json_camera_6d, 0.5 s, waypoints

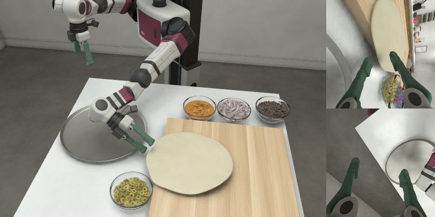R -323 -212 1363, 0 77 64, 60 51 -61, 100. L -61 130 1197, 78 63 6, 47 -51 -72, 46. Camera 1850, 0 -77 -64
{"right": {"position": [-0.323, -0.212, 1.363], "rotation": [0.799, -0.383, 0.464, 0.601, 0.514, -0.612], "gripper": 0.100}, "left": {"position": [-0.061, 0.130, 1.197], "rotation": [0.417, -0.587, 0.694, 0.473, -0.512, -0.717], "gripper": 0.046}}

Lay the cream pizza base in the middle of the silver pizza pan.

{"right": {"position": [-0.323, -0.212, 1.363], "rotation": [0.799, -0.382, 0.464, 0.601, 0.514, -0.612], "gripper": 0.100}, "left": {"position": [-0.028, 0.145, 1.195], "rotation": [0.422, -0.578, 0.698, 0.464, -0.524, -0.714], "gripper": 0.046}}
